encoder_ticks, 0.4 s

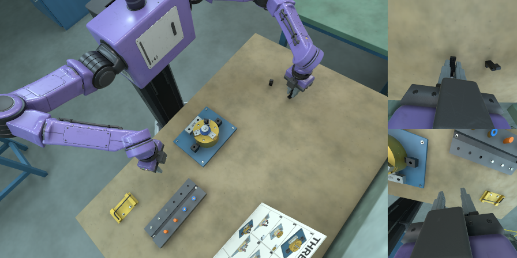R joints 169 64 4 128 -50 -82 34, 387 -332 139, 0 0 -100, 46 -89 -1, 40. L joints 73 45 101 83 -69 -106 -29, 571 250 47, 0 0 -100, -98 18 0, 14. Torso joints 784. Base. Camera 715 -342 898, -38 22 -90, 74 66 -15
3974,2776,2094,3502,1483,1120,2432,40,2876,2556,3198,2990,1268,847,1713,14,784,0,0,2048

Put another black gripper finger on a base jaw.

3976,3141,2226,3512,1476,675,2632,40,2897,2560,3195,3015,1289,823,1742,7,783,0,0,2048
